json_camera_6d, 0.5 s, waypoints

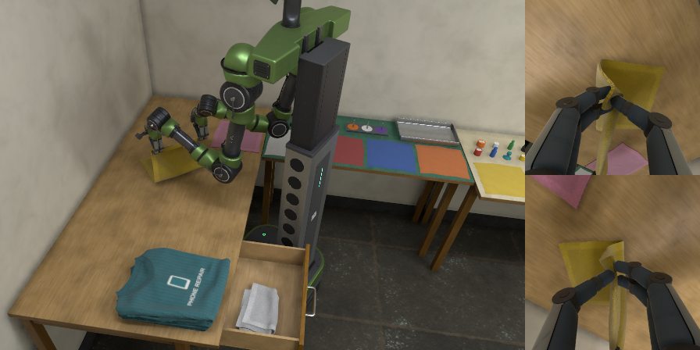R -299 -185 1996, -10 71 70, 58 61 -54, 0, tips 0 -6 142, 12 11 146, -12 11 146. L -485 -114 1900, -9 71 70, -58 -61 55, 0, tips 0 5 142, 12 -7 145, -12 -5 144. Base. Camera 2113, 5 -76 -65
{"right": {"position": [-0.299, -0.185, 1.996], "rotation": [0.812, -0.348, 0.469, 0.576, 0.611, -0.544], "gripper": 0.000, "thumb": [0.000, -0.006, 0.142], "index": [0.012, 0.011, 0.146], "middle": [-0.012, 0.011, 0.146]}, "left": {"position": [-0.485, -0.114, 1.900], "rotation": [-0.813, 0.351, -0.465, -0.576, -0.608, 0.547], "gripper": 0.000, "thumb": [0.000, 0.005, 0.142], "index": [0.012, -0.007, 0.145], "middle": [-0.012, -0.005, 0.144]}, "base": [0.000, 0.000, 0.000]}

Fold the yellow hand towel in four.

{"right": {"position": [-0.270, -0.160, 1.969], "rotation": [0.812, -0.351, 0.466, 0.570, 0.647, -0.506], "gripper": 0.000, "thumb": [0.000, 0.008, 0.134], "index": [0.012, -0.005, 0.138], "middle": [-0.012, -0.005, 0.138]}, "left": {"position": [-0.460, -0.088, 1.872], "rotation": [-0.812, 0.346, -0.470, -0.570, -0.643, 0.511], "gripper": 0.000, "thumb": [0.000, -0.010, 0.133], "index": [0.012, 0.007, 0.138], "middle": [-0.012, 0.008, 0.138]}, "base": [0.000, 0.000, 0.001]}
